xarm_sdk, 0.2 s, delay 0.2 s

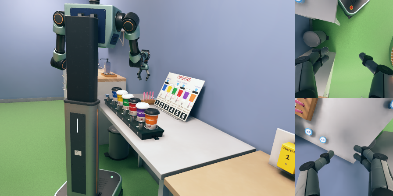R 585 -239 182, 0 0 -100, 29 96 0, 48, tips 0 -33 145, 12 32 146, -12 32 147. L 444 311 161, 0 1 -100, -74 67 1, 76, tips 0 48 145, 12 -46 147, -12 -46 146. Base. Camera -1207 -610 459, 95 17 -24, 19 -98 7
right.set_servo_cartesian([584.5, -239.4, 181.7, -180.0, 0.0, 163.2])
right.set_gripper_position(322)
right.move_thumb(0.0, -33.2, 145.3)
right.move_index(11.5, 31.7, 146.5)
right.move_middle(-11.5, 31.7, 146.6)
left.set_servo_cartesian([444.1, 310.7, 161.3, 179.7, 0.2, -131.9])
left.set_gripper_position(515)
left.move_thumb(0.0, 47.7, 145.4)
left.move_index(11.5, -45.6, 146.6)
left.move_middle(-11.5, -45.9, 146.5)
base.move(0.0, 0.0, 0.0)

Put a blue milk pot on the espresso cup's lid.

right.set_servo_cartesian([581.4, -246.9, 185.5, -180.1, 0.0, 163.2])
right.set_gripper_position(320)
right.move_thumb(0.0, -33.3, 145.2)
right.move_index(11.5, 31.6, 146.5)
left.set_servo_cartesian([443.2, 311.0, 161.7, 179.7, 0.2, -131.9])
left.set_gripper_position(516)
left.move_thumb(0.0, 48.0, 145.4)
left.move_index(11.5, -45.1, 146.6)
left.move_middle(-11.5, -46.6, 146.4)
base.move(0.3, 0.0, 0.0)
